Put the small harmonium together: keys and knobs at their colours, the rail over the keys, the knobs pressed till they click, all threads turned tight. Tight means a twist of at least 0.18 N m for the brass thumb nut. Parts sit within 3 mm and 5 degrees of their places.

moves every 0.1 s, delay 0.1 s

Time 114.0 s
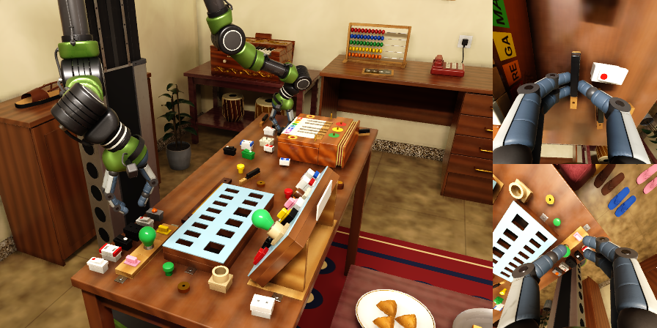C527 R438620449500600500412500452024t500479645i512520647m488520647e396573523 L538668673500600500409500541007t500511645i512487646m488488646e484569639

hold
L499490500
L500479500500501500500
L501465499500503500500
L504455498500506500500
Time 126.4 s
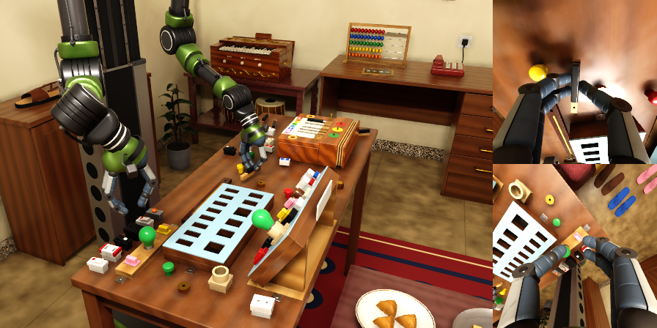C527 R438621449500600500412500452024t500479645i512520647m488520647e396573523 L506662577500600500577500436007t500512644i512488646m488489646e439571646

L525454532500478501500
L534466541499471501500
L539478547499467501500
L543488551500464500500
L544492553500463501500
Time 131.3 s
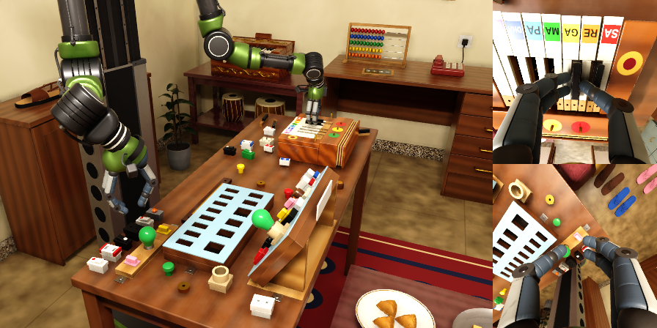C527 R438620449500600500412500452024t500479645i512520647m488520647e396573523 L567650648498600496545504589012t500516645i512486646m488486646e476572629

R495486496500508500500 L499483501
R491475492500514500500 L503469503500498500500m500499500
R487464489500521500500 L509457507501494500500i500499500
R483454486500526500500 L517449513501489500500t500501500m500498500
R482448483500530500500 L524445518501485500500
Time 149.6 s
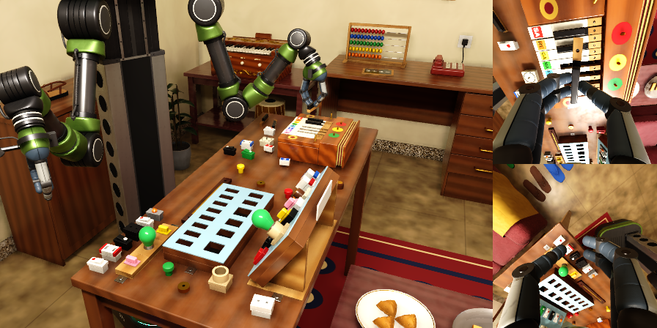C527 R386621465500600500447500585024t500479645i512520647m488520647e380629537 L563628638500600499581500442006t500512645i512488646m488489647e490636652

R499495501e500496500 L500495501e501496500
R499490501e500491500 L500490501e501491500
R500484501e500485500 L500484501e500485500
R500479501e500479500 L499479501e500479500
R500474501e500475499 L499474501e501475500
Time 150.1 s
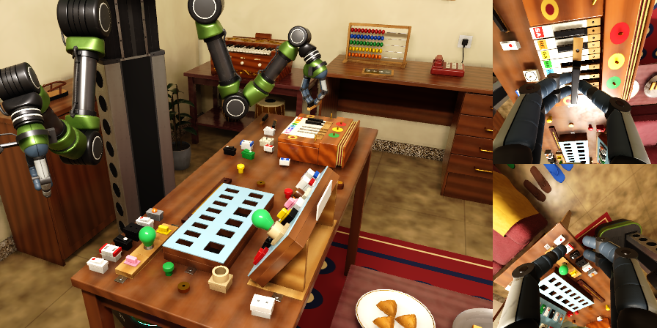C527 R386618465500600500447500585024t500479645i512520647m488520647e380627537 L563625638500600500581500441007t500513645i512489646m488489647e491633652

R499469501e500472497 L499470501e504473500
R499468501e500472496 L500468501e505473500
R499470501e500473497 L500470501e504473500
R500473501e500474499 L500473501e502474500
R500474501e500474499 L499474501e500475500
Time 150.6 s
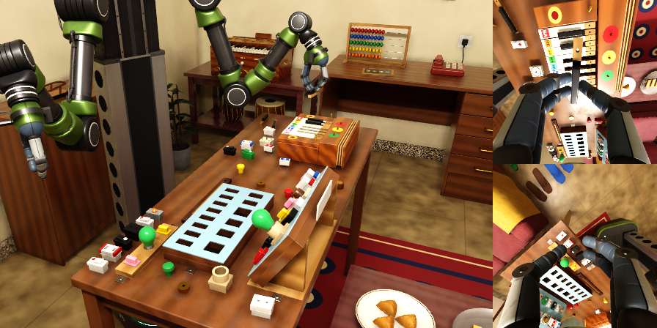C527 R386606465500600500447500585024t500479645i512520647m488520647e380615536 L563613638500600499581500441007t500513645i512489646m488489647e492622652

R499475501e500475500 L499475501e499475500
R499474501e500474500 L499474501e500474500
R499473501e500474500 L499473501e500474500
R499474501e500474500 L499474501e500474500
R500475501e500475501 L500475501e499475500
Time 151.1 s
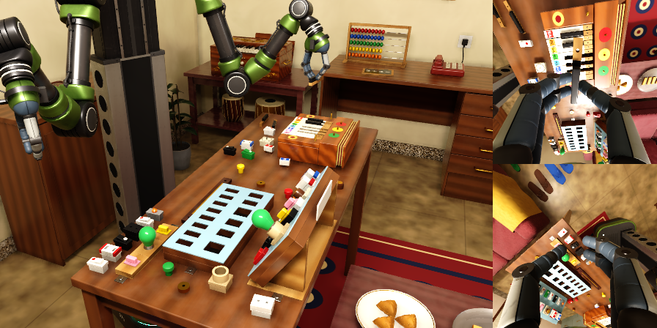C527 R386595465500600500447500585024t500479645i512520647m488520647e380604536 L563602638500600499581500441007t500513645i512489646m488489647e492611652

R500474501e500474500 L500475501e500474500
R500473501e500474499 L500473501e501474500
R499473501e500474499 L499474501e500474500
R499474501e500474500 L499474501e500474500
R499474501e500474500 L499474501e500474500
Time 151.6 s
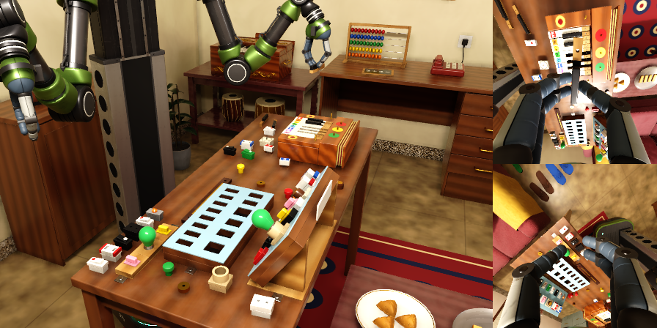C527 R386583465500600500447499585024t500479645i512520647m488520647e380593536 L563590638500600499581500441007t500513645i512489646m488489647e492599652

R499474501e500474500 L499473501e501474500
R499474501e500474500 L499474501e500474500
R499473501e500474500 L500474501e500474500
R499473501e500474500 L500474501e500474500
R500475501e501474501 L499475501e499474500
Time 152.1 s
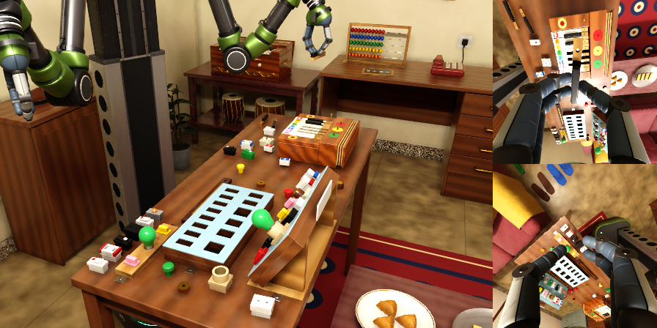C527 R386572465500600500447500585024t500479645i512520647m488520647e380582536 L563579638500600499581500441007t500513645i512489646m488489647e492588652

R500474501e501474500 L499474501e500474500
R500474501e501474500 L499474501e500474500
R499476501e500475502 L500476501e498475500
R499481501e501477505 L500481501e495476500
R499487501e501484504 L499487501e495483500
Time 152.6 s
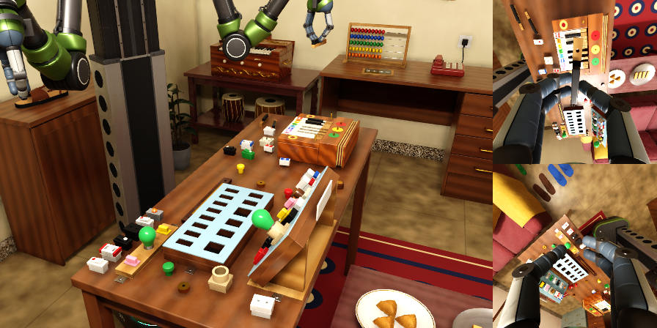C527 R386561465500600500447500585024t500479645i512520647m488520647e380570536 L563568638500600499581500441007t500513645i512489646m488489647e492577652

hold
hold
hold
R500498501 L500509501500506500500
L500521501500513500500
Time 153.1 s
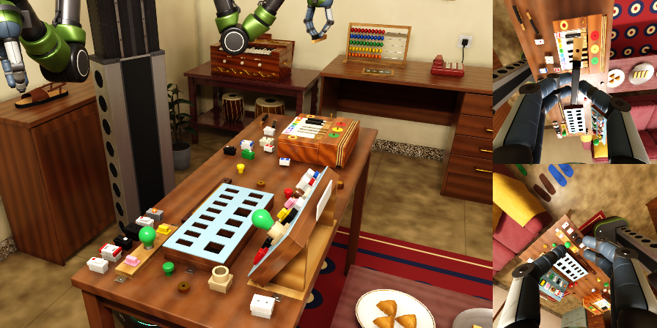C527 R386558465500600500447500585024t500479645i512520647m488520647e380566538 L563565638500600499581500441007t500513645i512489646m488489647e490573652

L499538502501521500500
L499549502501527499500
L499559502501532499500
L500563501501535500500
R499499501 L500565500501537500500
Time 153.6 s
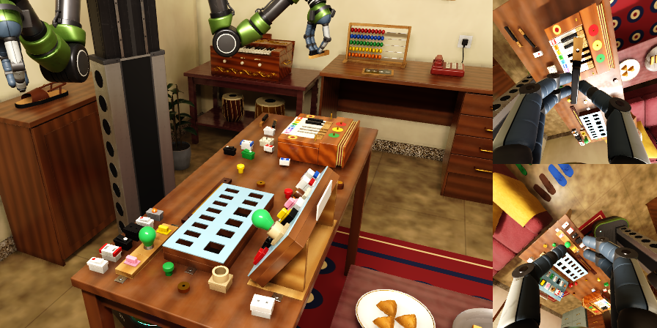C527 R386558465500600500447500585024t500479645i512520647m488520647e380566537 L563582638500600501559501419007t500513645i512489646m488489647e482575653

L500566501501537500500
L500566501501537500500
L499566501501537500500
L499566501501537500500
L499565501501537500500
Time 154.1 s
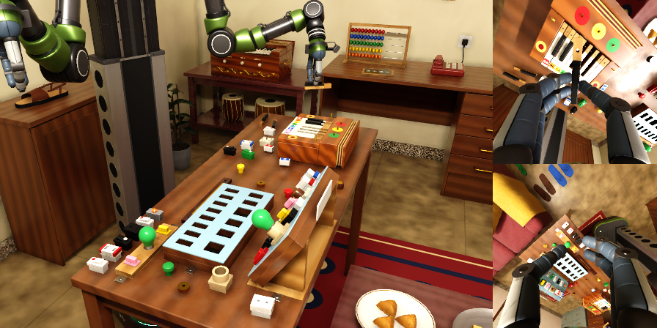C527 R386558465500600500447499585024t500479645i512520647m488520647e380566537 L563611638501600503507503400007t500513645i512489646m488489647e478575653

L500562501501534500500
L500557501501530501500
L500546500501521501500
L499534501
L499520501500504499500
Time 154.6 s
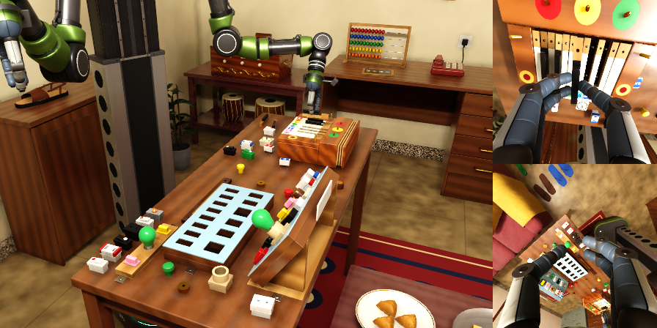C527 R386558465500600500447500585024t500479645i512520647m488520647e380566537 L563637638501600504460504408007t500513645i512489646m488489647e484574653

L499510501
hold
L500501501500500500500
hold
hold
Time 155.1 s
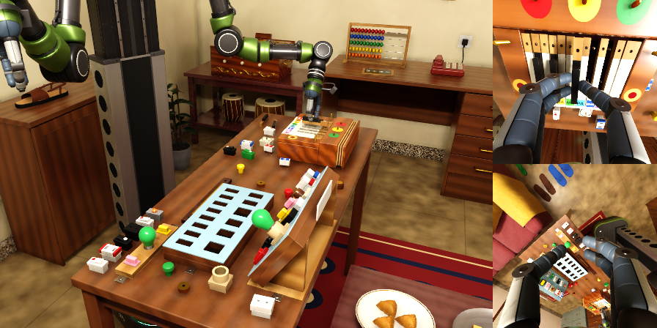C527 R385558465500600500447500585024t500479645i512520647m488520647e380566537 L563643639502600505457505410007t500513645i512489646m488489647e485574653

L499499500
hold
hold
hold
L500506501
L500512501
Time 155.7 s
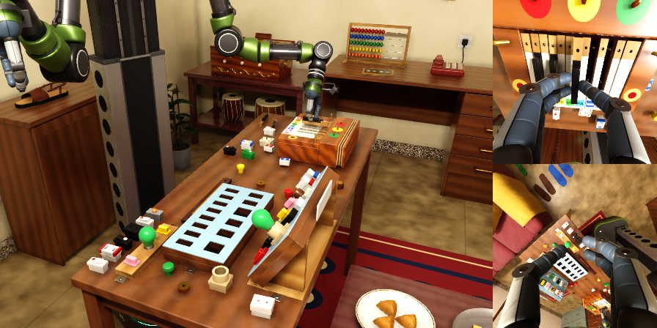C527 R386558465500600500447500585024t500479645i512520647m488520647e380566537 L563643638501600505457505410007t500513645i512489646m488489647e485574653

L500514501
L500512501
L500510500
L500508500
L499505501501500499500
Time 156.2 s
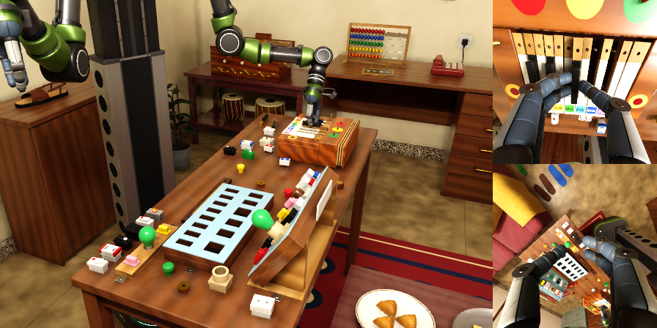C527 R386558465500600500447499585024t500479645i512520647m488520647e380566537 L563648638501600505457505410007t500513645i512489646m488489647e486574653

L499502501
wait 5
L500500501
hold
hold
L500499501
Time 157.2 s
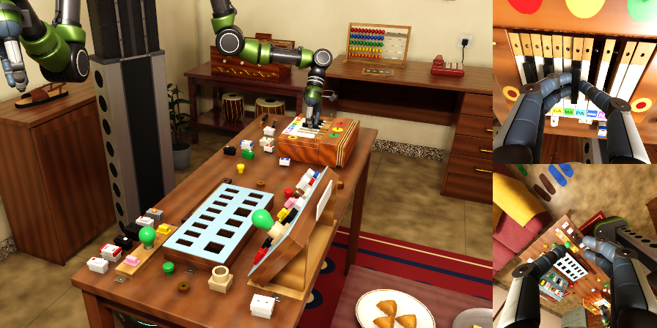C527 R386558465500600500447500585024t500479645i512520647m488520647e380566537 L563650638502600506457506410007t500513645i512489646m488489647e486574653

Lt500492497i500509496m500510496
hold
Lt500494498i500507497m500507497
Lt500498499i500502499m500502499
Lt500501500i500499500m500499500
Lt500502500i500497500m500497500
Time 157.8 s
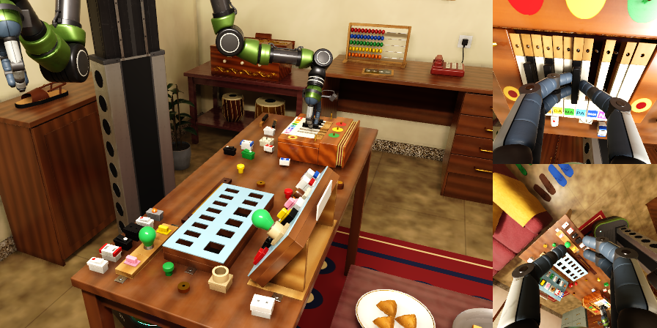C527 R386558465500600500447500585024t500479645i512520647m488520647e380566537 L564649638502600506457506410008t500514645i512489646m488489647e486574653

Lt500502500i500497500m500497500
hold
Lm500497500
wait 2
Lt500501500
L500498501
L503490502500499499500
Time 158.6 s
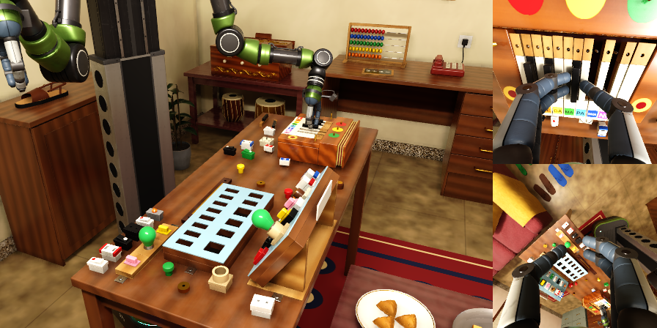C527 R386558465500600500447500585024t500479645i512520647m488520647e380566537 L564649638502600506457506410014t500516646i512485646m488484647e486574653

L505481505500500497500i500499501
L504475518500507494500
L500475534502515492500
L495482550504523491500
L493492559506528490500
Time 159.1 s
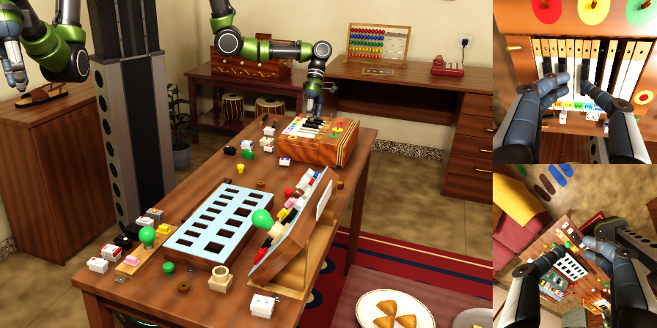C527 R386558465500600500447499585024t500479645i512520647m488520647e380566537 L565642644508599506451509413015t500517646i512484647m488484647e483574654

L494499564509531489500
L495502565511532489500
L492503565513534491500
L487502564515536494500
L478502561515537499500
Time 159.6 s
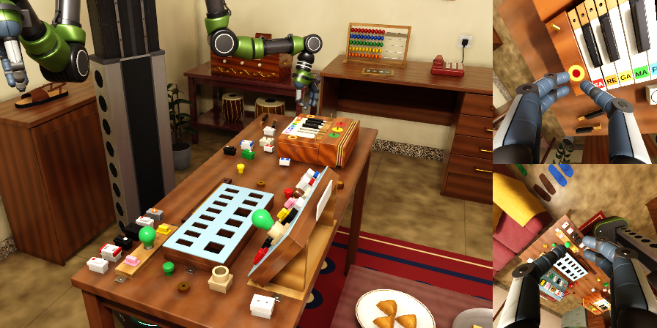C527 R386558465500600500447500585024t500479645i512520647m488520647e380566537 L564640670528596509422528445015t500517646i512484647m488484647e478575656

L470500558514537504500
L463499554511536509500
L457499549509534513500
L452500543506530515500
L448504538503526517500
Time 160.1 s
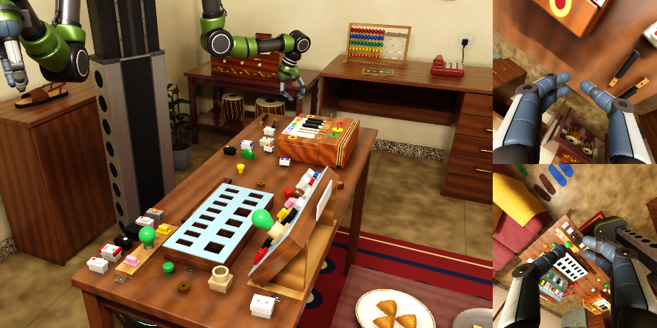C527 R386558465500600500447500585024t500479645i512520647m488520647e380566537 L551641695528595510404529499015t500517646i512484647m488484647e473576656

L447512534500523517500
L450522529499520516500
L458534521497515513500
L467541513497509511500
L477538505497504508500
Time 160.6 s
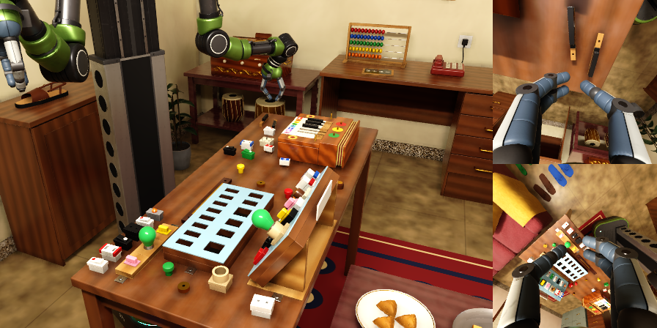C527 R385558465500600500447500585024t500479645i512520647m488520647e380566537 L529647708509600503405507532015t500517646i512484647m488484647e470576656

L485530500498501506500
L492518498
L496510499
L498504500500499501500
hold
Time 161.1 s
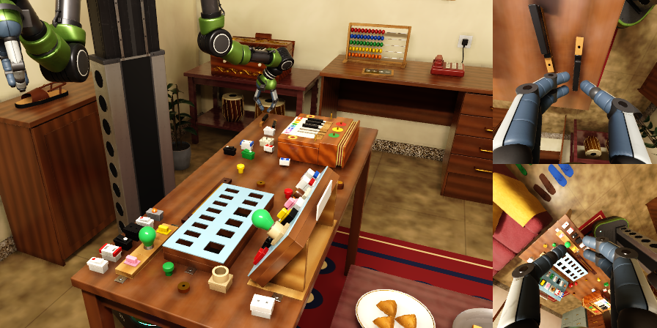C527 R386558465500600500447499585024t500479645i512520647m488520647e380566537 L523659709500600500406500535015t500517646i512484647m488484647e472576657

hold
hold
hold
Lt500504500i500496500m500496500
hold
hold
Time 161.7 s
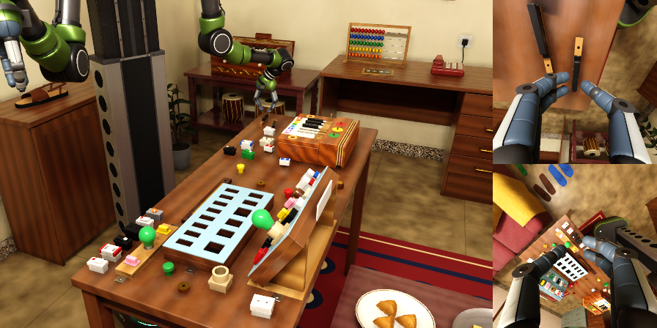C527 R386558465500600500447500585024t500479645i512520647m488520647e380566537 L523659709500600500406500534018t500518646i512483647m488483647e472576657

hold
L499503501
L498509502
L498515502500499499500
L498518502
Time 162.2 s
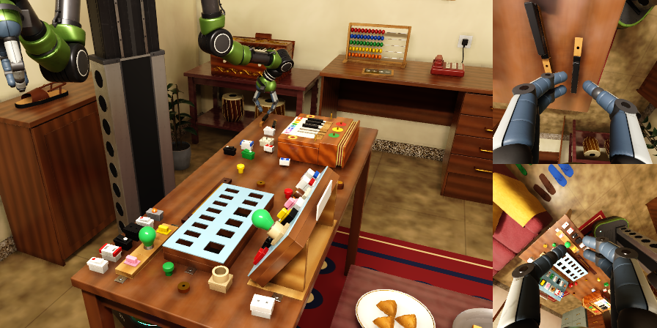C527 R386558465500600500447500585024t500479645i512520647m488520647e380566537 L522661709500600500406500534023t500521646i512480647m488480647e472576658

L498518501
L499515501
L499511501
hold
hold
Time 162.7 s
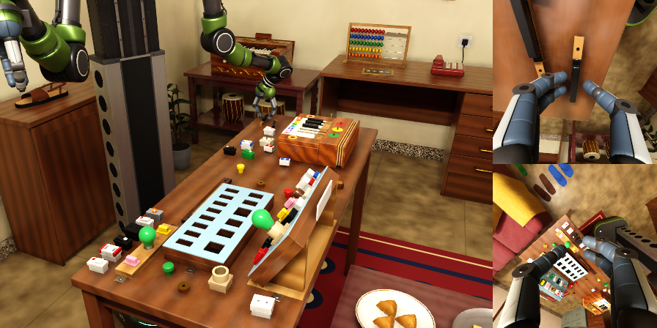C527 R386558465500600500447500585024t500479645i512520647m488520647e380566537 L522668709500600500406500533023t500521646i512480647m488480647e474575659

hold
Lt500496500i500505500m500505500
Lt500495500i500506500
Lt500495500m500506500
Lt500495500i500506500m500506500
Lt500495500i500506500m500506500
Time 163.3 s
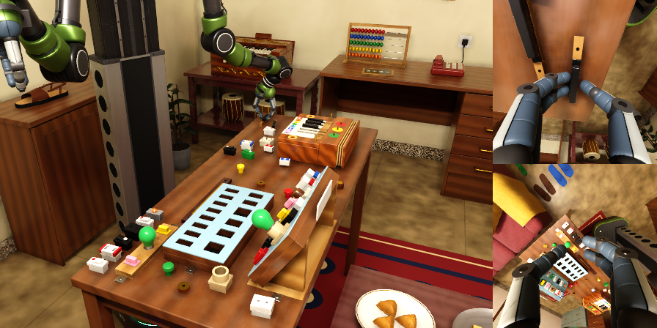C527 R386558465500600500447500585024t500479645i512520647m488520647e380566537 L522668709500600500406500533013t500516646i512486647m488485647e474575659

Lt500495500i500506500m500506500
Lt500499499i500502499m500501499
Lt500495498i500504498m500504498
Lt500491496i500507497m500507497
Lt500488495i500509496m500509496
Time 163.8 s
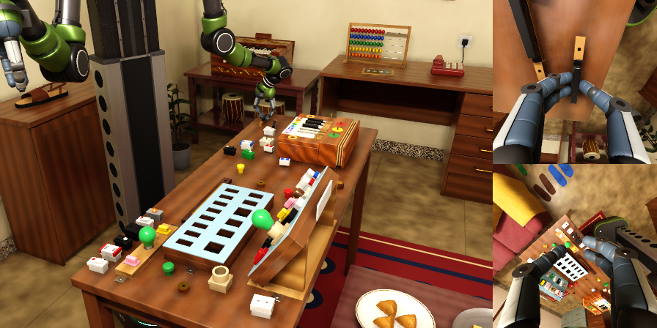C527 R386558465500600500447500585024t500479645i512520647m488520647e380566537 L522668709500600500406500533008t500514646i512489647m488488647e474575659

Lt500489495
Li500510496
Lt500490496
hold
hold
L503490502500501499500
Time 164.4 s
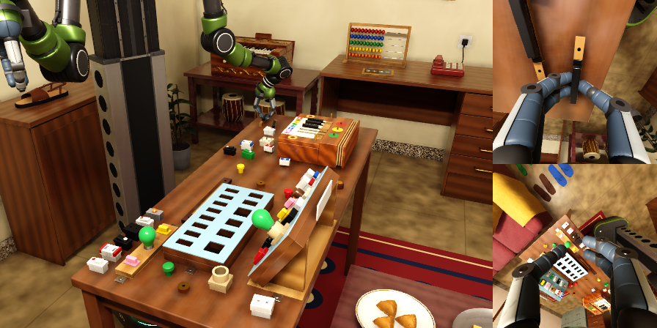C527 R386558465500600500447500585024t500479645i512520647m488520647e380566537 L522668709500600500406500533006t500512645i512489647m488489647e474575659

L506479504501502497500
L511465507502503495500
L515456507503503493500
L521450502504500491500
L527449494504495490500
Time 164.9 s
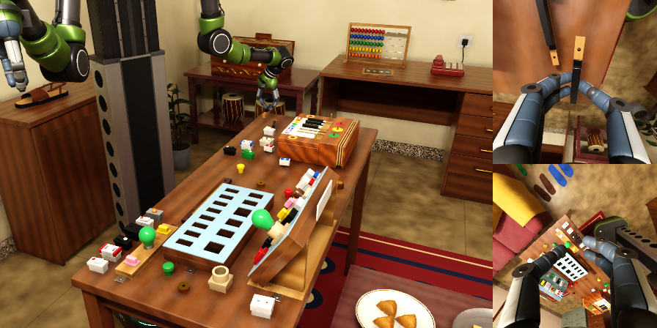C527 R386558465500600500447500585024t500479645i512520647m488520647e380566537 L527656712507600503407505536006t500512645i512489647m488489647e471576657

L534457482503488489500
L540468472502482487500
L544482463499477486500
L545492458497473485500
L543498455494470485500
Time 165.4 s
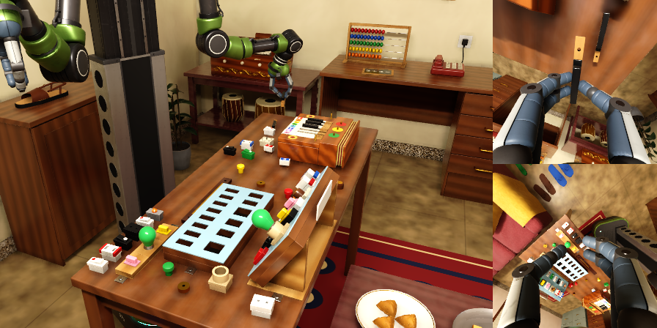C527 R386558465500600500447499585024t500479645i512520647m488520647e380566537 L543641701523597510404522515006t500512645i512489647m488489647e470576655

L540500452491468487500
L535500448489467490500
L529499444487465493500
L520499440486465498500
L513498438485465502500
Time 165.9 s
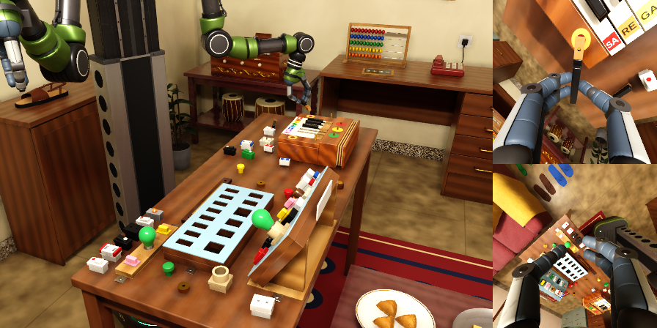C527 R386558465500600500447500585024t500479645i512520647m488520647e380566537 L559640679533594513413535465006t500512645i512489647m488489647e473576655

L506497437485467507500
L501496436486469510500
L499496436488470512500
L500496436490471512500
L502498439493472510500
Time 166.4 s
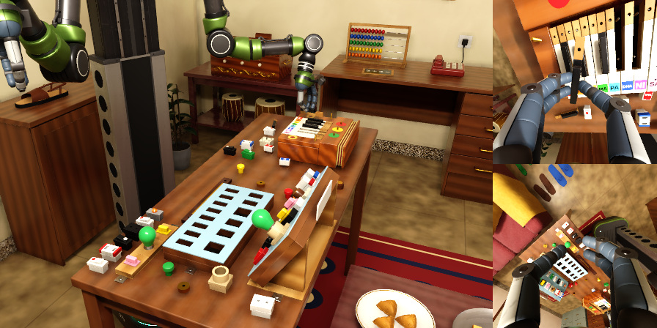C527 R386558465500600500447499585024t500479645i512520647m488520647e380566537 L561639651516598508438516423006t500512645i512489647m488489647e476575654

L503502445495475509500
L500510462497483507500
L497515480498492505500
L496514494498497503500
L496509499
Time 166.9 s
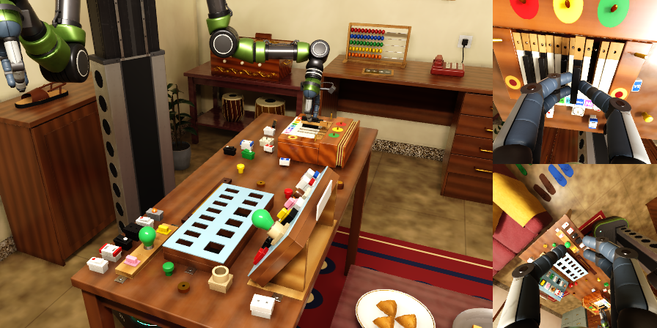C527 R386558465500600500447499585024t500479645i512520647m488520647e380566537 L561642632503600506460506409006t500512645i512489647m488489647e481575652

L498504501
hold
hold
hold
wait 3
L500505501
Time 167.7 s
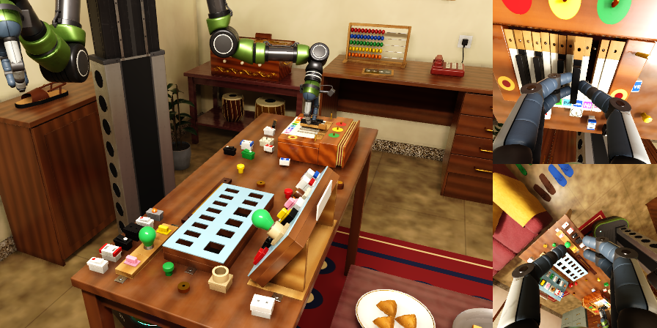C527 R386558465500600500447499585024t500479645i512520647m488520647e380566537 L560643632502600504460505408006t500512645i512489647m488489647e481575652

L500510501500500501500
L500512501
L500512501
L500510501
L500508501
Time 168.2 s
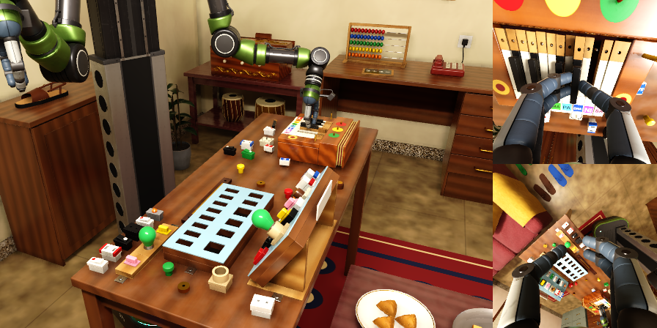C527 R386558465500600500447500585024t500479645i512520647m488520647e380566537 L560648632501600505460505408006t500512645i512489647m488489647e482575652

hold
hold
L500500501
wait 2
Lt500495498i500505498m500505498
Lt500499500i500500501m500501500
Lt500502500i500498500m500498500
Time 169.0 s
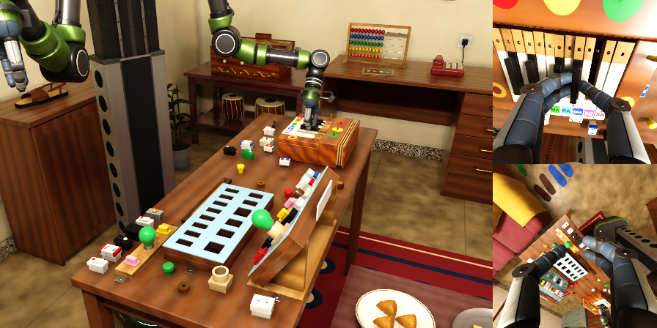C527 R386558465500600500447500585024t500479645i512520647m488520647e380566537 L561649632501600505460505408006t500512645i512489647m488489647e483574652

Lt500503500i500497500m500497500
Lm500497500
Li500497500
hold
Lt500499500i500497500m500497500
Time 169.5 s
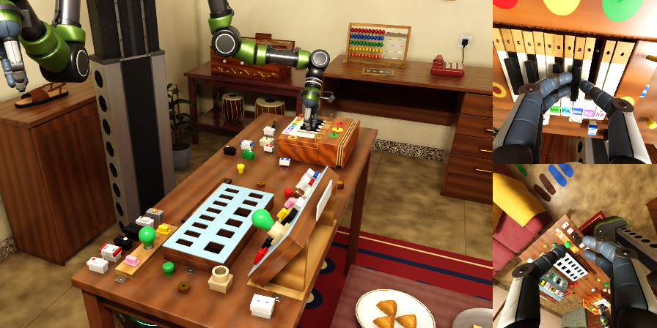C527 R385558465500600500447499585024t500479645i512520647m488520647e380566537 L561649632501600505460505408012t500516645i512487647m488487646e483574652

hold
Li500497501
L499495502500499500500i500497501
L498485504499497500500i500497501
L493480513499490500500
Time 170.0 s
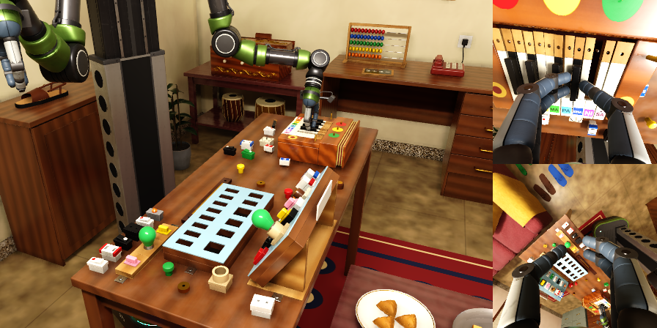C527 R385558465500600500447499585024t500479645i512520647m488520647e380566537 L561649632501600505460505408013t500515645i512486647m488485646e482574652

L486482526499478499500t500501500i500499500
L479489537499467499500
L476494544499459499500i500501499
L474499547499456499500t500501500
L474501548498456499500
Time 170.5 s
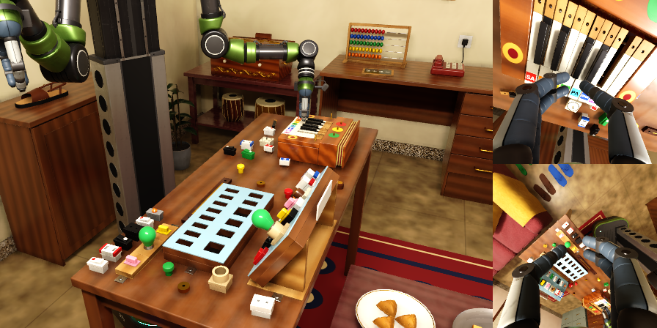C527 R386558465500600500447500585024t500479645i512520647m488520647e380566537 L555643644501600504494504400015t500516645i512484647m488484646e470576653

L474502548499456499500
L474503549499456499500
L474503549499456500500
L474503549500456500500
L474505549500455500500
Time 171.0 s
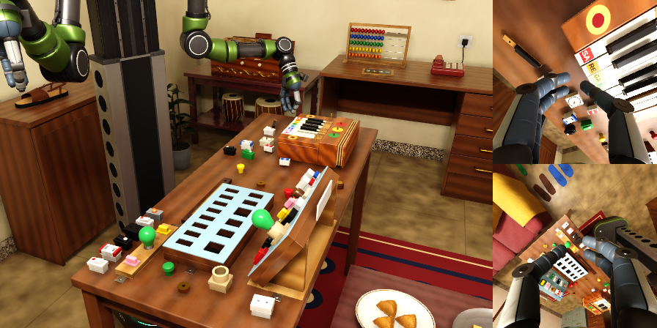C527 R386558465500600500447500585024t500479645i512520647m488520647e380566537 L544643664500600501557500418015t500516645i512485646m488484646e454575649

L474509549500455500500
L476518545500459500500
L480530539500465500500
L485536529500474501500
L491535518501485501500
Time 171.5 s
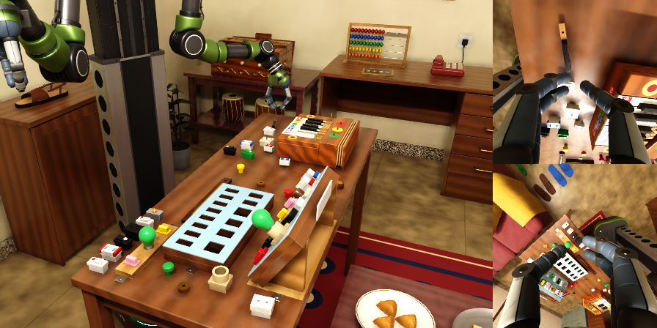C527 R385558465500600500447500585024t500479645i512520647m488520647e380566537 L533649684500600499595500468015t500516645i512485646m488484646e449574641

L496526509501493500500
L498516504
hold
hold
hold
